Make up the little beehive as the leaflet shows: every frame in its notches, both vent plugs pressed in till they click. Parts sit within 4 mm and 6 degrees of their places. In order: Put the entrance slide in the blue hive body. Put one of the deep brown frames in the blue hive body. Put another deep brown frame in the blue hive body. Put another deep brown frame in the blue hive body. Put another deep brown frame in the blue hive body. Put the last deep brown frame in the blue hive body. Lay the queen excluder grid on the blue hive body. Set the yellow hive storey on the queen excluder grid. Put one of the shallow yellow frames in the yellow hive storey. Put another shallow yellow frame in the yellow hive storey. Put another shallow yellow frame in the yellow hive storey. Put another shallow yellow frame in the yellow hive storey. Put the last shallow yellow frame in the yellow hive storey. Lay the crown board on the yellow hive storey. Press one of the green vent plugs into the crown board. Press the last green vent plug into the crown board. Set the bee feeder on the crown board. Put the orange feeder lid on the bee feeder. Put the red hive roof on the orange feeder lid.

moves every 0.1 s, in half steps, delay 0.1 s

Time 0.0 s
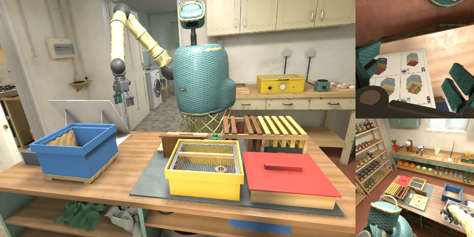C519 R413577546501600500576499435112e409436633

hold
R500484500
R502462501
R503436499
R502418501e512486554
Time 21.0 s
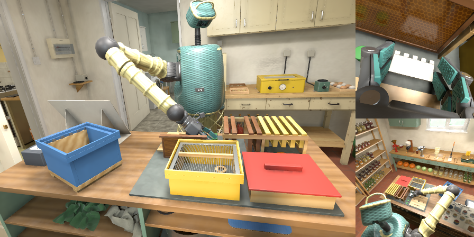C519 R536606467573566485479501402079e412490518

R496404500499498502500e509416542
R488408501499496506500e511414547
R462418502495492515500e521400559
R437430503491488523500e529388569
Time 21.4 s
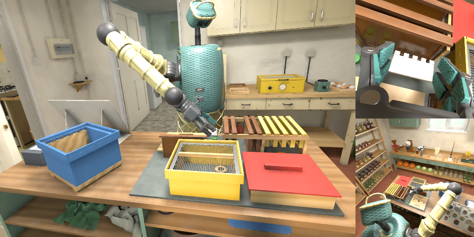C519 R532588468570570486482498402079e414471529

R422444505489484528500
R415458506490482531500
R413470505489482532500
R414476503489482532500
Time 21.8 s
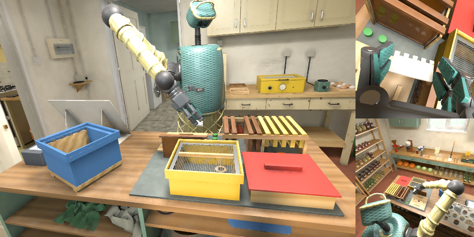C519 R515578469557581487496487401079e420451543

R416478504489482532500
R416482504489482532500e542442547
R415484506488482534500e541448544
R416486504489482532500e543452540
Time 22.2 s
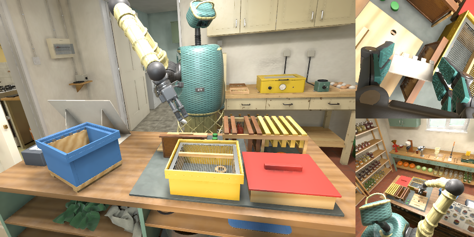C519 R496574470539591485513479403079e427439554

R416486504489482532500e546456538
R416486504489482532500e546458538
R415486506488482534500e549460537
R413484505488482534500
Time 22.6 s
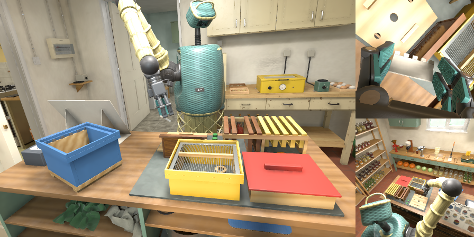C519 R478571471520596481530475408079e435431562

R416484504489482532500
R417486502489482532500
R414486503489482532500
R416484504489482532500
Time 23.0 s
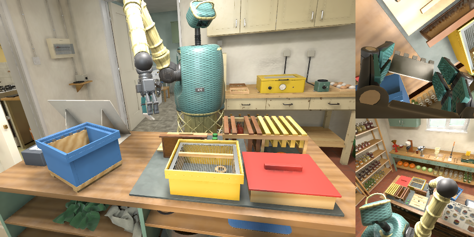C519 R460568471502596474548476416079e445425569

R416484504488482534500e563476517
R416484504486482533500e568478510
R416486504487484532500e576480503
R414486503489484532500
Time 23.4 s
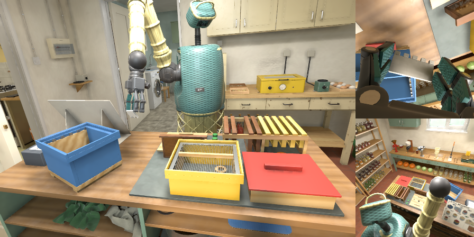C519 R442564472484592464563481425079e456420572

R416488504489482532500
R416490504489482532500
R418494505489484532500
R423502503487484532500
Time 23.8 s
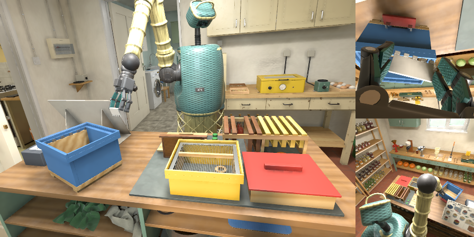C519 R424562473470583454575491435079e477420566

R435512502489486528500
R448520502491488523500
R466526501495492515500
R481526502498496508500
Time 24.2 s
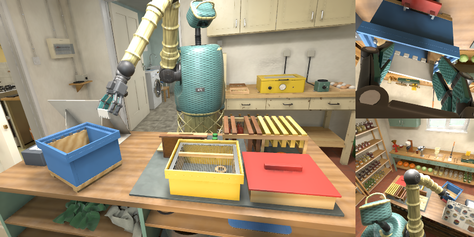C519 R412566473463575445582498442079e500431547

R496518500
R500506500e504508491
Re500502500
Re497500501
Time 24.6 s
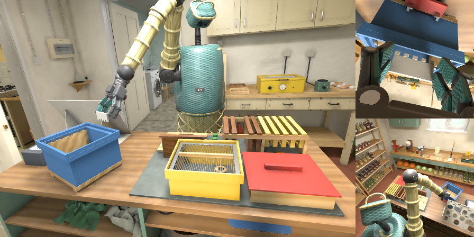C519 R412568473462575445582500443079e502434544

hold
hold
R499520502e492510485
R497540501e488522465
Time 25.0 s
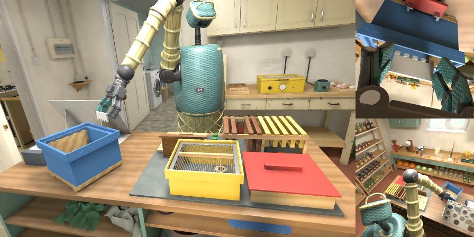C519 R411570474462575445582500443079e501435543

R497566501e501546438
R498580499499498502500e500558427
R501590498e494566424
R501590498e483562430
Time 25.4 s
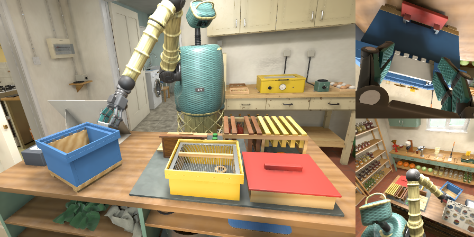C519 R411586473462574445582500443079e500446529

R499582497e473554441
R497568496e479550450
R497550496e492542461
R499532497e500530473
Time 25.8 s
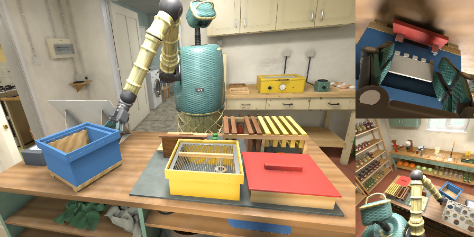C519 R410601473462574445582500443079e496457517

R501514498e500516487
Re502506496
hold
hold
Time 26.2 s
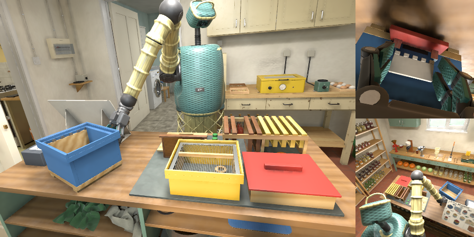C519 R410603472462574445582500443079e496459516

hold
R500500500
R499500497
R497500496
R494502495
R495502493501500498500
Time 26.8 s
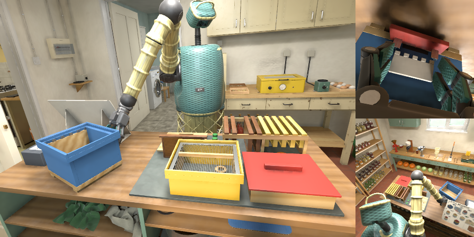C519 R410603472462574445582500443079e495459515

R496504494
R497508496
R498514499
R500516500
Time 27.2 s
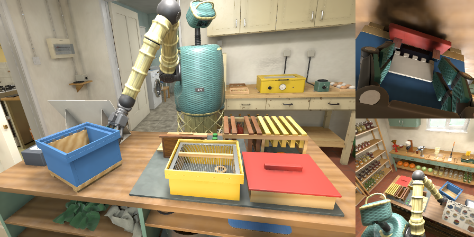C519 R409605471463575445582499443079e493460514

R500516500
R500516500
R501516498
R501516498
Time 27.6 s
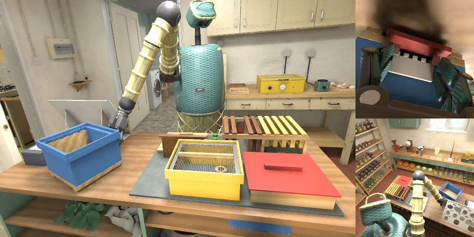C519 R409609471463575445582499443079e493463512

R500512500498500499512
R500506500
R500502500
hold
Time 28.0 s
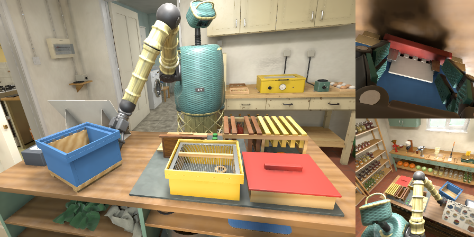C519 R408611471463575445582498443091e492465511

hold
hold
R505478509
R510454516e520462532
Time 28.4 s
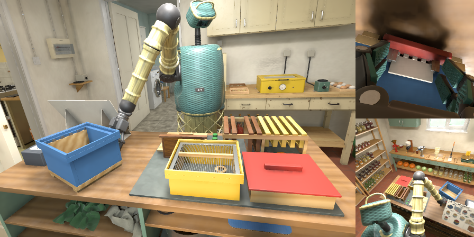C519 R409611471463575445582499443091e493463512

R512430517e521442548
R509418513e510426562
R504406506e498414579
R503402504e493412590
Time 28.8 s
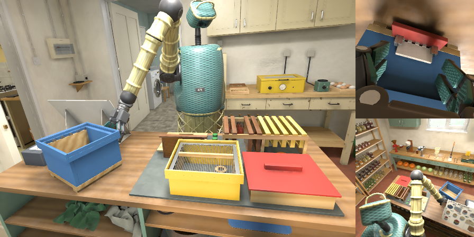C519 R411595474463574445582499443091e496449525

R507406499501502498500e490418591
R520420496502506496500e493430585
R545440488504514491500
R573454482507524486460
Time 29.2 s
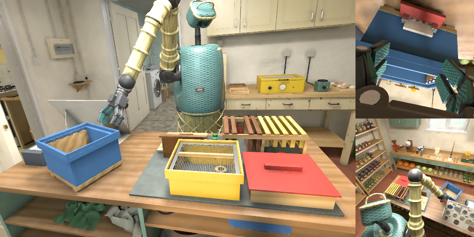C519 R414577473462576446580498440091e495433543

R590468479509528482460
R597480478508530479460
R595488477509532477463
R596494475509530477500
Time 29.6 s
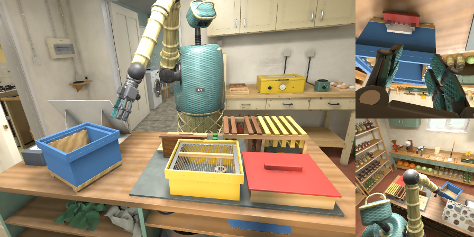C519 R433571469462583459565492424041e500428553

R598496476509530477500
R598496476508530479500e502498505
R598496476509530477500e502500501
R595498477509530477500e503504495
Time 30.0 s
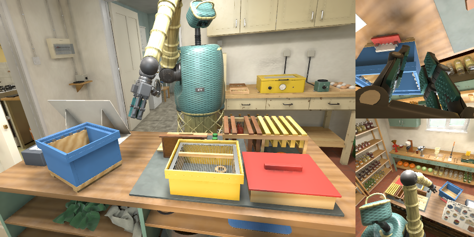C519 R453569464467590472545489411029e502427555

R595498477509530477500e505506489
R598498476509530477500e506508487
R598498476508530479500e507510486
R596498475508532479500
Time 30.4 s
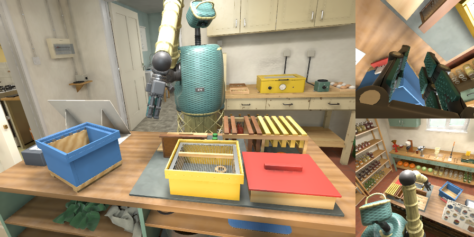C519 R474568460477596485522490403029e505429553

R596500475509532477500
R597504478509530477500e480512473
R595510477508530479500e474514470
R589516476508528479500
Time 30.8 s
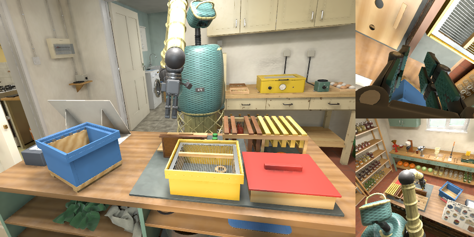C519 R495568455489599495498494400029e505432548

R577528479507524481500
R563534484505520485500
R537538491503514490500
R516532494
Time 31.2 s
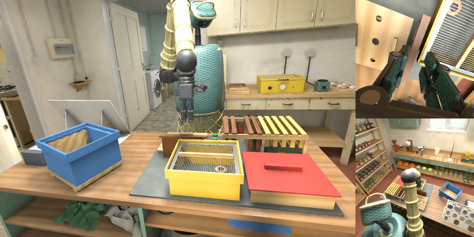C519 R510573451499600501481501402029e506437541

R505520498
hold
hold
hold
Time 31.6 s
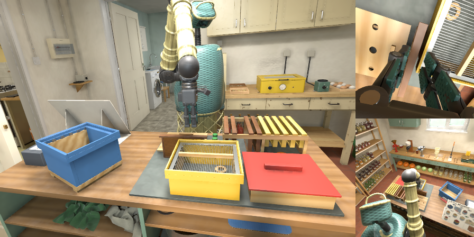C519 R511577451500600501479501402029e506438540

R500518500
R499536502501502498500
R499548502
R498548499
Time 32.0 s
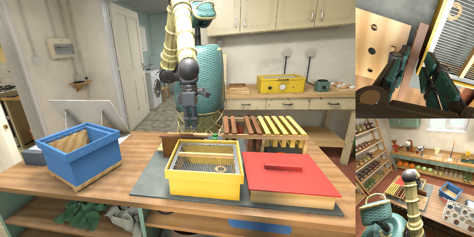C519 R511582451501600501479501402029e506441536

R500538500
R502526501
R500518500
R500514500
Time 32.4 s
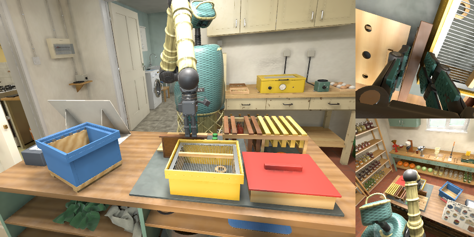C519 R511589451501600501479501402029e506444532

hold
hold
R500498500500500500480
R500500500
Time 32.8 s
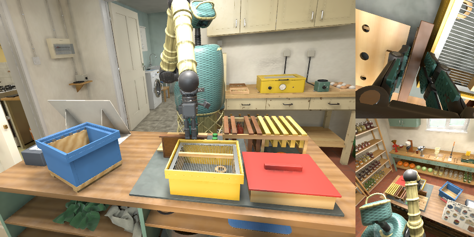C519 R511591451501600501479501402029e506444532

hold
hold
hold
hold
R500480500
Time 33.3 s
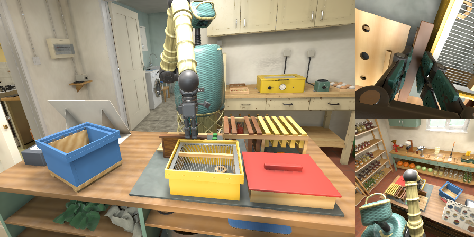C519 R511591451501600501479501402019e506444532

R500456500
R501424503e494464541
R501404503e494458550
R500394500e496456556
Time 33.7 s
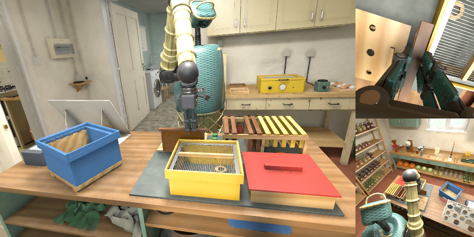C519 R511576451502600501479501402019e505437540

R498394499e496462554
R488402497500502500500e491468547
R471414495e483474536
R442430488500504500500e468482520
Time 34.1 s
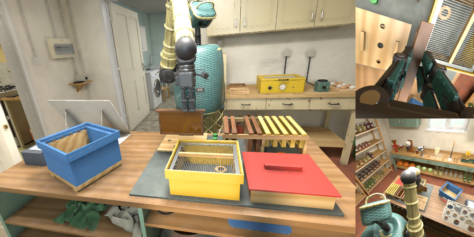C519 R508556450502600500478501403019e503430550

R416446482502508501500e456488508
R401460475502510501500e451494496
R397470475499510502500e452500490
R395476474499510502500
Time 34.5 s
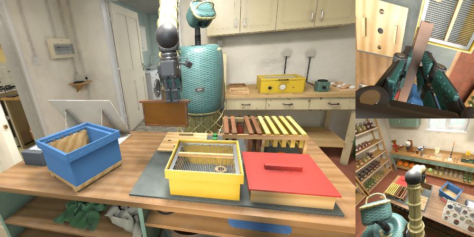C519 R488546445502600501471501404019e492429550

R395482474499510502500
R395488474499510502500
R395490474499510502500
R394488476499510502500
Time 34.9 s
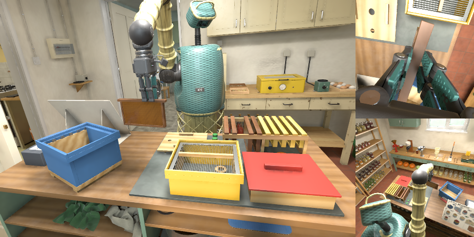C519 R465543440502600500464501407019e481431546

R394488476499510502500e444516478
R395490474499510502500e442518477
R395490474501510503500e445522476
R395490474501508503500e448524475
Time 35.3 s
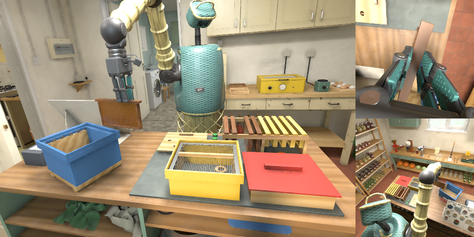C519 R442541434501600500457501409019e469435541

R397488475499508502500
R394488476499510502500
R395490474499510502500
R395492474499510502500
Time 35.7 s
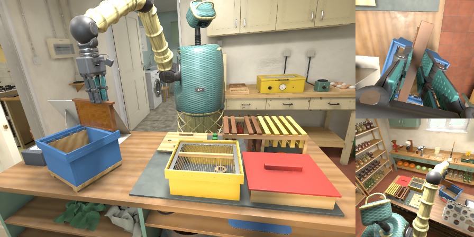C519 R419539428501600500451501413019e457441535

R397494475499510502500
R398498476499510502500
R402506478500510500500
R418520481500508500500
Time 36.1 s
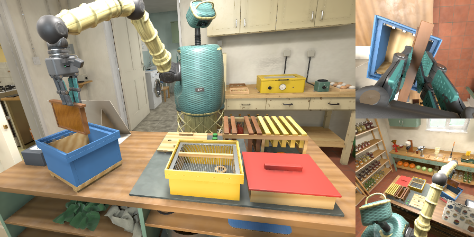C519 R397539423501600501445501417019e445451528

R436530485499506502500
R462530491e473526487
R486524498e483514494
R497514501
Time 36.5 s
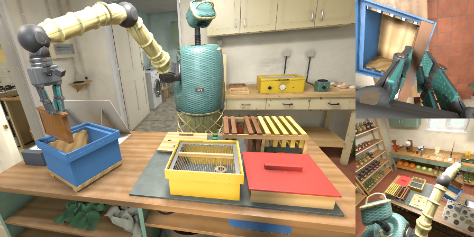C519 R387545420501600500443501418019e439457525

hold
hold
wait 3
R504496502
hold
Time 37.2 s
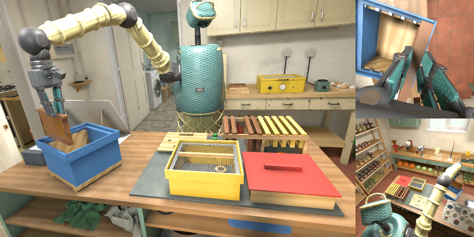C519 R387546420500600500443500418019e439457525

hold
hold
hold
R500512500
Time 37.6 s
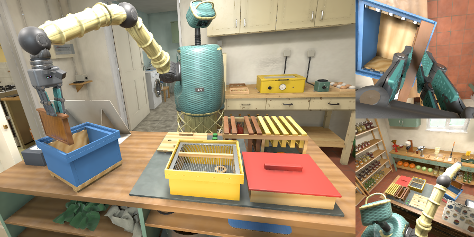C519 R387546420500600500443500418019e439457525

R500528500
R500552500
R498570499
R500586500
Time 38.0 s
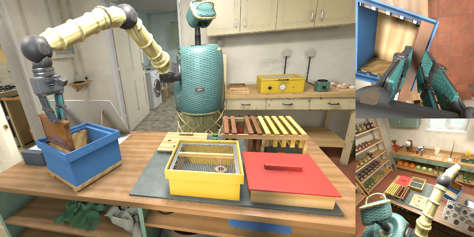C519 R387556420501600500443501418019e438461523

R502590501
R502582501500500500500
R502568501
R500548500
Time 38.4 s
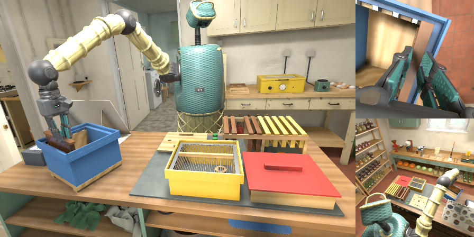C519 R387574420501600500443501418019e437467518

R501534503
R502524501
R502518501500500500510
R502510501500500500504
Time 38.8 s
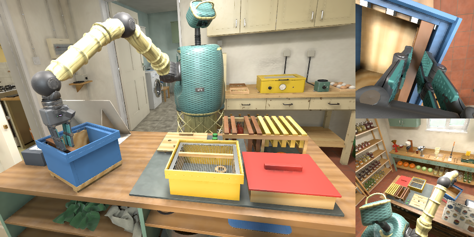C519 R387580420501600500443501418023e436470517

hold
hold
hold
hold
R502476501
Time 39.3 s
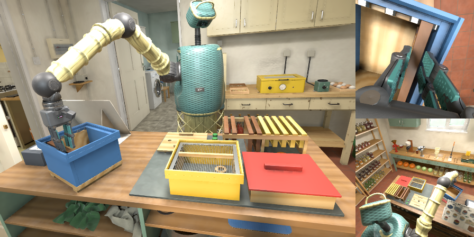C519 R387581420501600500443501418024e436470517

R504452502
R523436509498494499500e504460529
R545440517496486498500e511446538
R571454527495476497500
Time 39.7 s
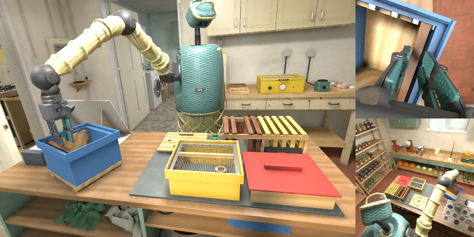C519 R390571421501600499445500416024e438462522

R593470533495470497503
R604482537495466497500
R605490539495464497500
R605496539493464497500
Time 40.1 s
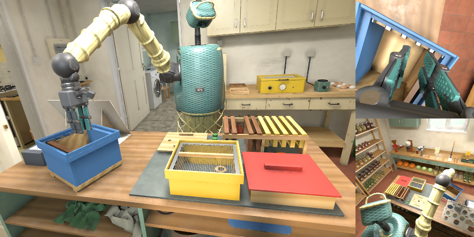C519 R410566429503600495465497406027e444448532

R604500538493466497500e509458546
R605500539494466495500
R607500540495466496500
R605498539495466497500
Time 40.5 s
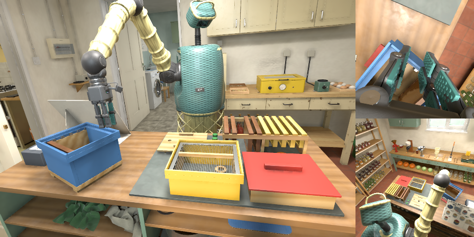C519 R432566437507599491491492401027e447439542

R606500537493466497500
R605500539494464495500e497478534
R603498540494466495500e496482531
R604500538493466497500e500482527
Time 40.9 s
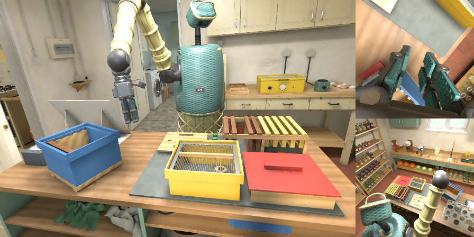C519 R455565446512599488516486402027e449434549

R605500539495466497500e502486523
R607500540495464497500e502488519
R605498539494464495500
R605498539494466495500
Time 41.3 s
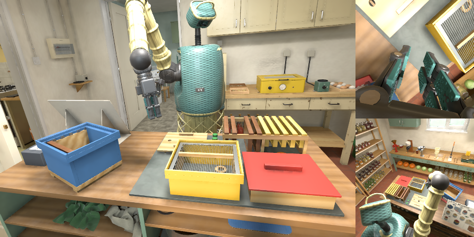C519 R477565455516598487541481411027e451430553

R605500539494466495500
R605500539495464497500
R605500539495464497500
R605500539494466495500e504500495
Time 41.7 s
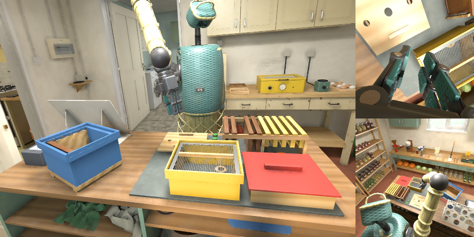C519 R500565464522597487562476425027e455429555

R607500540494466495500e503504493
R605500539493466497500e509504491
R606500537493466497500e513506486
R608500538494464495500e518506482
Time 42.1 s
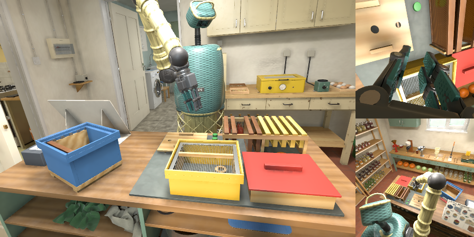C519 R522565473527596488578471444027e458429553

R605506539495464496500e520508476
R602512538495466496500
R597518533494468495500
R582528528495474496500
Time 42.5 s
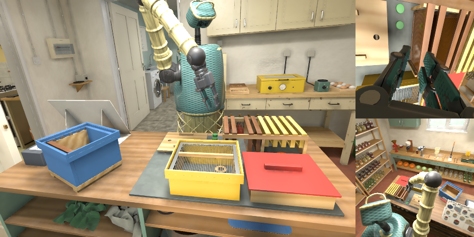C519 R544567481532595492589467467027e465431548

R562536523496480498500
R536536513498488499500
R518530504499494497500
R504518500
